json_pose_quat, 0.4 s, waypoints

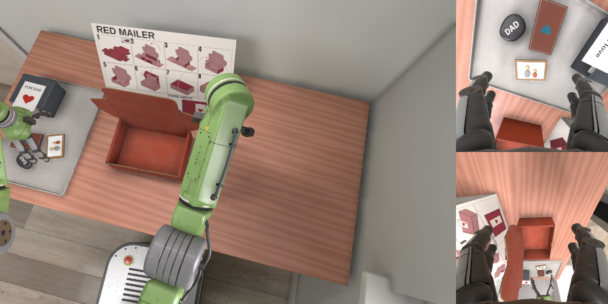R 548 -226 233, 2 22 -97, -100 5 -1, 126, tips 18 -73 147, 18 74 147, -18 74 147, -18 -74 147. L 515 304 97, 1 -1 -100, 96 28 1, 126, tips 18 74 147, 18 -74 147, -18 -74 146, -18 74 147. Base. Camera 289 -316 981, 29 4 -96, 15 -99 1
{"right": {"position": [0.548, -0.226, 0.233], "rotation": [0.085, -0.686, 0.719, 0.074], "gripper": 0.126, "thumb": [0.018, -0.073, 0.147], "index": [0.018, 0.074, 0.147], "middle": [-0.018, 0.074, 0.147], "ring": [-0.018, -0.074, 0.147]}, "left": {"position": [0.515, 0.304, 0.097], "rotation": [0.007, 0.601, 0.799, 0.001], "gripper": 0.126, "thumb": [0.018, 0.074, 0.147], "index": [0.018, -0.074, 0.147], "middle": [-0.018, -0.074, 0.146], "ring": [-0.018, 0.074, 0.147]}, "base": [0.000, 0.000, 0.000]}

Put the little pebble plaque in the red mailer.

{"right": {"position": [0.548, -0.226, 0.232], "thumb": [0.018, -0.075, 0.147]}, "left": {"position": [0.514, 0.305, 0.085], "rotation": [0.007, 0.604, 0.797, 0.001], "thumb": [0.018, 0.069, 0.147], "index": [0.018, -0.069, 0.147], "middle": [-0.018, -0.069, 0.146], "ring": [-0.018, 0.069, 0.147]}}
